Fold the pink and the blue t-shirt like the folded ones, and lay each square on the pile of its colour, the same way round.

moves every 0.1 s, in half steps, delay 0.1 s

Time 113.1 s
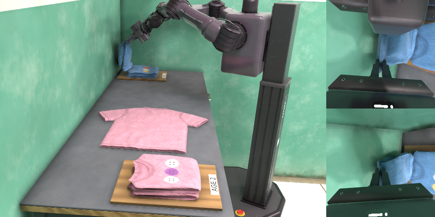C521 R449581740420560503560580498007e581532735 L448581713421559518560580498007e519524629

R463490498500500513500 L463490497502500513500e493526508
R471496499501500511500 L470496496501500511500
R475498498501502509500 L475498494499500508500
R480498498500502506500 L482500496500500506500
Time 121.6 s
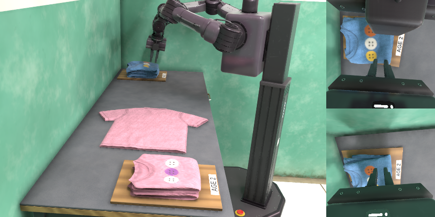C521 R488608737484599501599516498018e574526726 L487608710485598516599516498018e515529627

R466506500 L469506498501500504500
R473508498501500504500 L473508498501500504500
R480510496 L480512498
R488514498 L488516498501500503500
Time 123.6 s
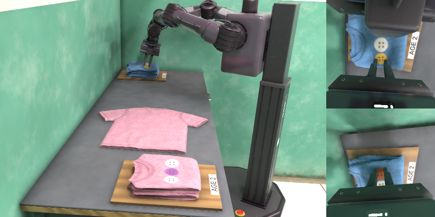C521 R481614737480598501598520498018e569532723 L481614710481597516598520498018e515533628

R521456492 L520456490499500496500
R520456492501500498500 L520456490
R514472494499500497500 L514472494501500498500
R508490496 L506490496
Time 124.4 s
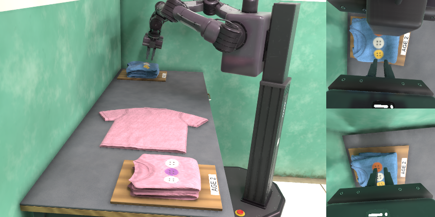C521 R485604736483599501598517498018e572526724 L484604709483597516598517498018e515527626

hold
R504498495
hold
hold
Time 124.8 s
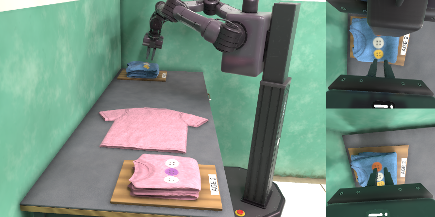C521 R485604736483598501598517498018e572526724 L485604709483597516598517498018e515527626

hold
B499502502
B498508505
B495517511
B492527517
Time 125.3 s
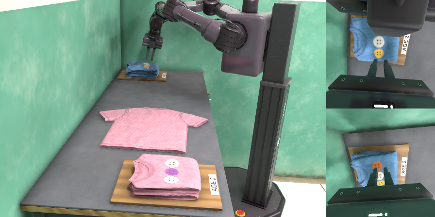C521 R484605734483598500598517498018e571526722 L484604707483597516598517498018e515527623

B489535522
B487542526
B485548531
B483553535
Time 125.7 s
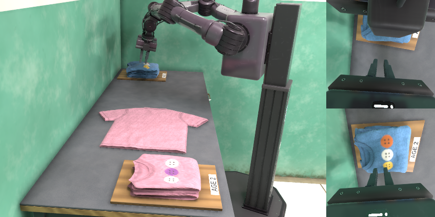C521 R472604705483598499598517506018e558525697 L473604678482597515598517506018e510527593

L503500497 B482558537
B480561539
B479563541
B479563541
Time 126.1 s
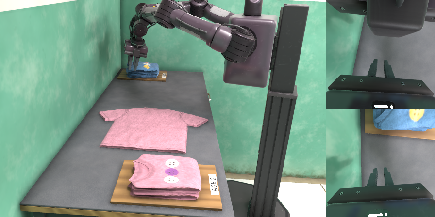C521 R459604667483599497597517516018e547525671 L463605641481597513597517516018e509527564

B480564541
B480562540
B481558538
B482554535
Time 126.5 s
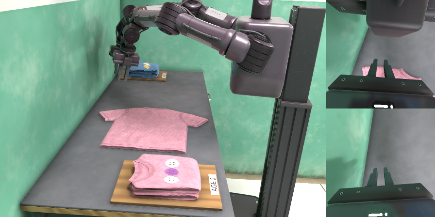C521 R449604617483599495594517528018e535525633 L457604592479597511594517529018e512527522

B484550532
B487543528
B489536523
B491528518
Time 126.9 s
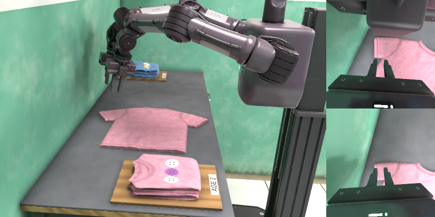C521 R446604573484599494591517539018e529526596 L456604549478597509591517539018e519527483

B494520513
B497511507
hold
hold
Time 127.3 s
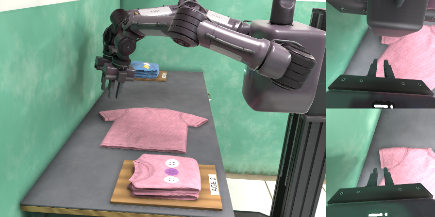C521 R446604560484599493589517542018e529526588 L457604536478597508589517542018e521527475

hold
hold
hold
hold
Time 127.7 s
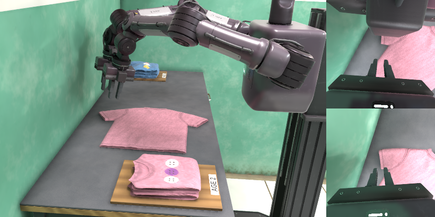C521 R446605562484598493589517542018e529526589 L457605537478597507589517542018e521527476

hold
hold
R504508501501506498500 L502508480499506497500
R504516501501510496504 L503516459497510497503
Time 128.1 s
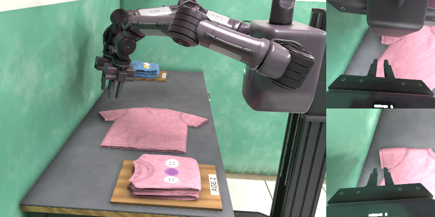C521 R446604561484599493590517541018e528526588 L457605537478597507590517541018e521527474

R502522501501514496500 L502522448497512495500
R503524503501516496506 L504524449497514495504
R505526504502516494500 L504526449496516494500
R504526506500518494508 L505528447496518492500
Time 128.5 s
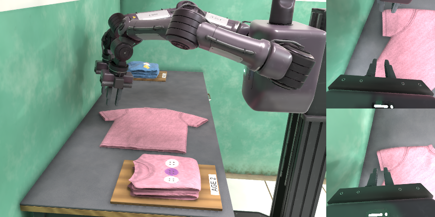C521 R446610562487599495594514531024e527530585 L457610526482598507594515531022e519528466

R504528506500518494500 L505528445496518492500
R503528503502518494503 L503528446494520492504
R503528503502520494500 L503528451494520492500
R505528504502522494503 L505528453494520492500
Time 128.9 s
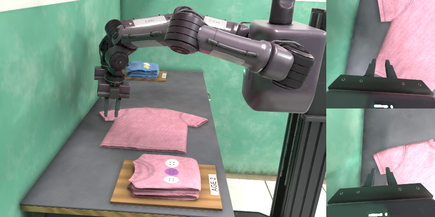C521 R445616563491600497598509519029e525534582 L457616515489599505598510518026e518530461

R507528504502520494500 L504528455494520492500
R507528504502520492503 L504526461496518494503e497510503
R507528504501520492500 L504524468496518494500e498506512
R506524500499518496500e497540457 L504524470496518492500
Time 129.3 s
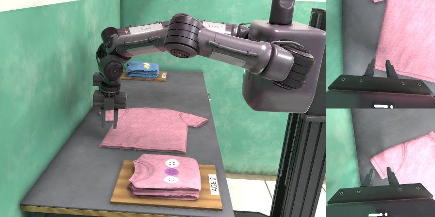C521 R445623564497600499600503501035e523544570 L457623505496600502600504501029e518532459

R508522502501514496500e498528472 L504522476496514494500
R509520505501510496500e503526478 L504522480497510497500
R510520503e500524487 L503520484
R508516501e498520493 L502516486
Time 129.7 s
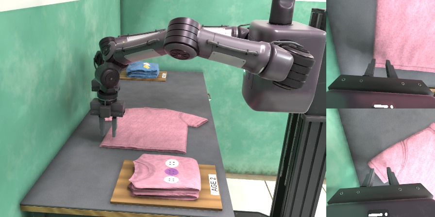C521 R445628565501600500600499492035e523549566 L457628500500600500600500491029e517534459

R508514501 L504514489
R508512501 L504512493
R508506502 L503506497
hold
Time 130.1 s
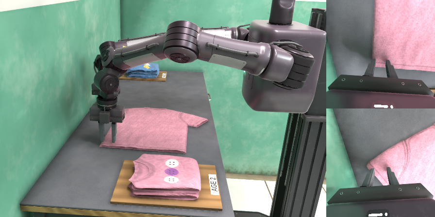C521 R445632565501600500600499492035e523551566 L458632498500600500600500491029e517535458

hold
hold
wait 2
R512498502 L501498503
hold
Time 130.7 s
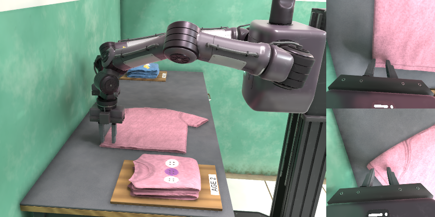C521 R445632565501600500600499492035e523551566 L457632498500600500600500491029e517535458

hold
hold
hold
R508500501 L504500499
R508502501 L504504499
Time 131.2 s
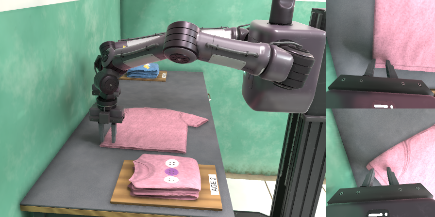C521 R446632565501600500600499492035e523550567 L457632498500600500600500491029e517535458

R508506501 L503506499
R508506501 L503506499
R508506501 L504508499
R508506501 L504508499
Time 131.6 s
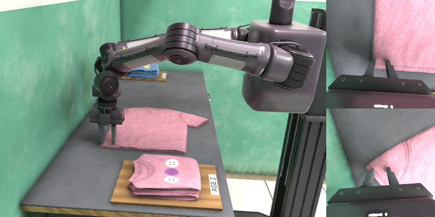C521 R446634565501600500600499492035e523551566 L457634498500600500600500491029e517536458

R509506499 L503506499
R509506499 L502508501
R508508501 L502510501
hold
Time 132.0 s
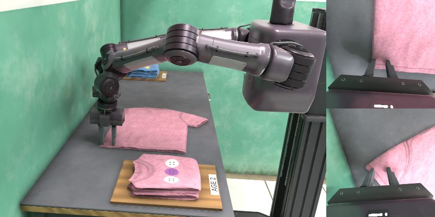C521 R446634565500600500600500492035e523552566 L457634498500600500600500492029e517537459

hold
hold
R509508499500500500496 L503508499500500500497
hold
hold
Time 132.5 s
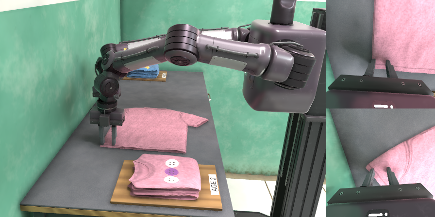C521 R446634565499600500600501491035e523552567 L457634498500600500600500492029e517537459

R508506501
L502506501
hold
R508508501501500498494 L503506499499502502496
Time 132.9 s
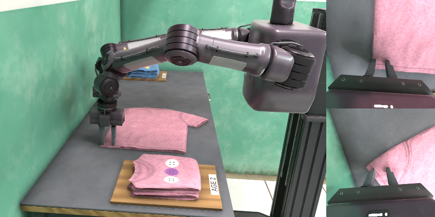C521 R446634565500600500600500492032e523552567 L457634498500600500600500492027e517537459

R511508499 L504506499
R513506498500500500495 L506508500500500500496
R515506499 L509506499
R516508501501500498495 L509506499500500500495
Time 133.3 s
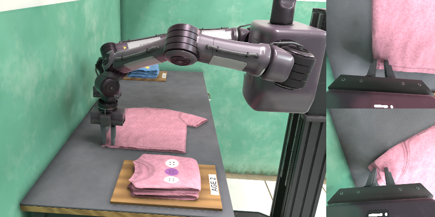C521 R446634565499600500600501491022e522551568 L458634498500600500600500491020e517537458

R517508499 L509506499
R517508499500500500494 L509506499500500500496
R519508500 L511508499
R519508500499500497494 L509508499498500499494
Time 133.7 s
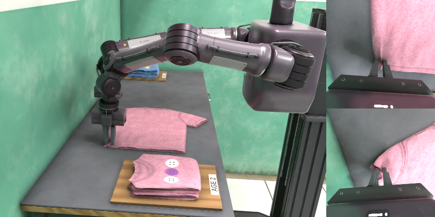C521 R447634565499600500600501492012e522549572 L459634498499600500600501491012e517536457

R519508500501500498494 L511508499498500499494
R515508500501500498500 L511508499
R515508500
hold
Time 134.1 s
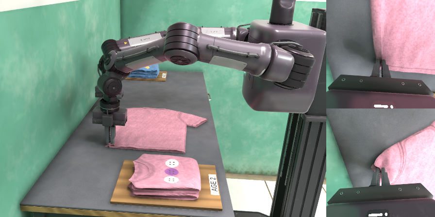C521 R448634565499600500600501492005e522548574 L459634498499600500600501492005e517536456

hold
hold
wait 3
R515500500 L509504499
R517490499 L509500499
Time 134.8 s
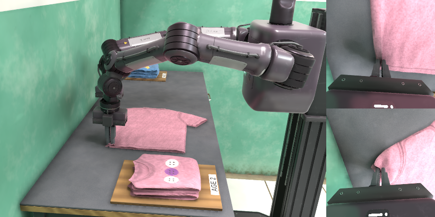C521 R449634565499600500600501492005e523548575 L459634498499600500600501492005e517536456

R517482499 L509498499501500498500
R519476500 L511494499
R523472501 L511490497
R526470498 L509488499
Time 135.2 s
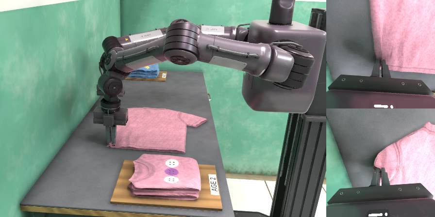C521 R451630564500600500600500492004e523543581 L461633498500600500600500491005e517535455

R528468498e508472528 L509488499
R530470499e509468524 L511488499
R532470498e511468525 L511488497
R535472497e512470523 L513488498
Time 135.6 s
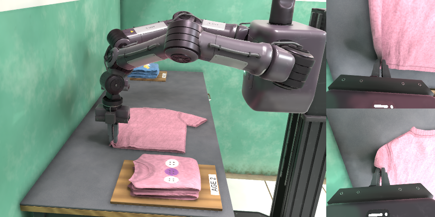C521 R457623564500600500600500492004e526535589 L462631498500600500600500491005e518533453

R537472497e514474523 L515488499
R537472495 L515488499
R539474496e514476521 L513490498
R541476496e516474522 L516492497
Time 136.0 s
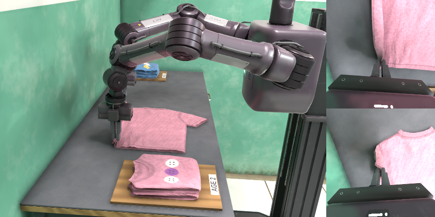C521 R464617563500600500600500492004e530529597 L465628498500600500600500492005e518531451

R543480497499500502500e517480526 L516492497499500502500
R542486495501500504500e519488531 L515494499501500504500
R542494495500500506500e517496531 L515496499502500507500
R543504497500500506500e515502530 L516500497500500506500
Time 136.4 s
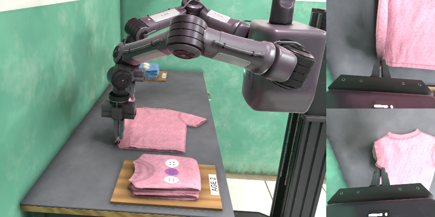C521 R472614563498600500600502491004e534525602 L468627498498600500600502492005e519530448

R541512496501500504500e513504525 L516502497500500506500
R539518496501500504500 L517504499500500506500
R539520496500500506500 L515506499500500506500
R539520496500500506500 L513506498502500507500
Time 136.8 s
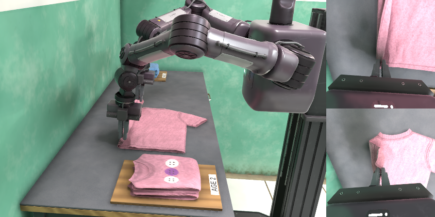C521 R482617562493600501599507491004e539526611 L471628497493600500599507491005e520529443

R537522497501500504500 L513506498502500507500
R533524496501500504500 L513506498501500504500
R530524497500500506500 L513506500501500504500
R530524499500500506500 L511508499500500506500
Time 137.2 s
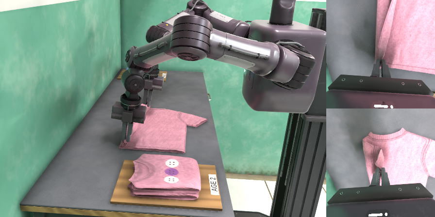C521 R488621561489599501599511491004e541528615 L473629497489599501599511492005e521530440

R526524498500500506500 L509508499500500506500
R522524497500500506500 L509508497500500506500
R518522497502500507500 L507506498500500506500
R513522498 L507506498500500506500
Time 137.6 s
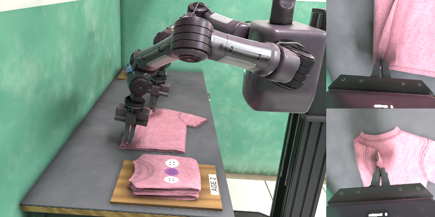C521 R494628561484599501598516491004e542531618 L475632497483599501598517491005e521530438

R511520499501500504500 L505506497502500507500
R508518501500500506500 L503506499
R504510499 L503504499499500502500
hold
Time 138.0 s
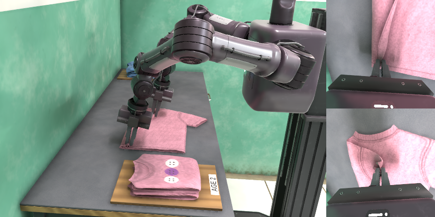C521 R496632561480598502597520491005e542533619 L476633497480598502598520492005e521531437

L503500499
hold
R503500499500500500513 L503500499500500500513
L503498499
R502498501502500501500
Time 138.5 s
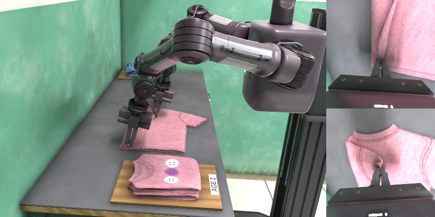C521 R496632561480598501597521491005e542533619 L476633497479598502597521492005e521531437

R504498499 L504498499
R509498497 L509498499
R516498497 L513496498501500498500
R517498499499500497500 L515498499501500496500
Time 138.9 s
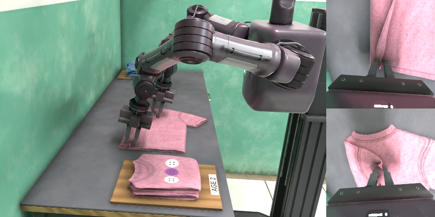C521 R498632560479598502597521491018e542533619 L477633497480598502598520492018e521531436

R519500500500500494500 L515500499500500494500
R520500498500500494500 L513500498498500493500
R520500498500500494500 L513498498501500492500
R520500498500500494500 L515500499501500492500
